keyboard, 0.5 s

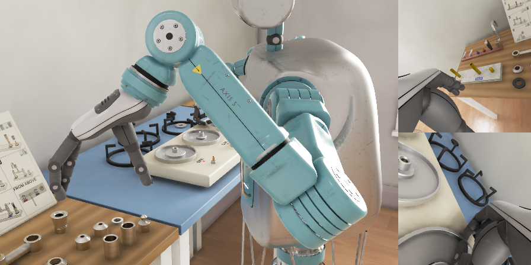R 15 581 1766, 3 100 2, -100 3 -4, 0, tips 18 36 106, 19 53 109, 6 45 63. L -137 286 619, 0 100 0, 97 0 24, 96, tips 15 12 123, 21 -106 124, 4 -106 125. Base. Camera 628, -1 33 95, 100 2 0

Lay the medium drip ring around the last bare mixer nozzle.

R> z12 thumb 0 -9 0 index -1 12 -1 middle 0 0 6
